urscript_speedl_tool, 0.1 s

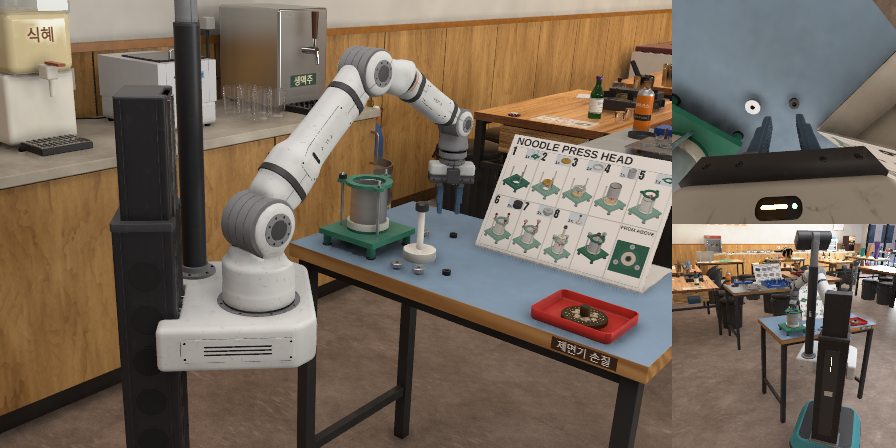R 302 577 1870, -1 100 0, 100 1 0, 34. Base. Camera 656, 1 32 95, 100 -3 0

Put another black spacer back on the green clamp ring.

speedl(in_tool([0.004, 0.049, 0.057, 0.00, 0.00, -0.11]), a=5)
rq_move(177)
set_base([0.000, 0.000, 0.00])
